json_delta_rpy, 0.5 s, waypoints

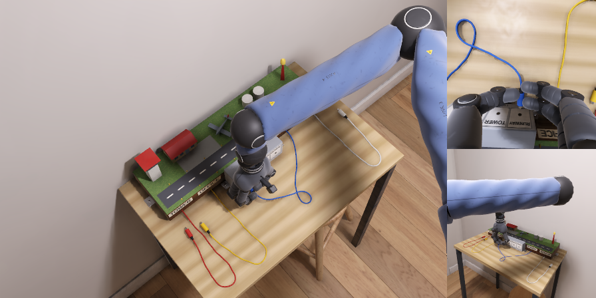R 495 -642 34, 2 -3 -100, 80 60 0, 2, tips 0 -15 159, 15 8 161, -15 13 160. Base. Camera 482 -32 1384, 6 -49 -87, -100 3 -8

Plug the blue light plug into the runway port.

{"arm": {"position": {"x": 2.1, "y": -1.2, "z": 0.0}, "rotation": {"roll": -0.2, "pitch": -0.1, "yaw": 0.1}, "grip": 0.00, "thumb": {"thumb_x": 0.0, "thumb_y": 13.3, "thumb_z": -8.4}, "index": {"index_x": 0.0, "index_y": -9.6, "index_z": -6.3}, "middle": {"middle_x": 0.0, "middle_y": -11.9, "middle_z": -6.2}}}
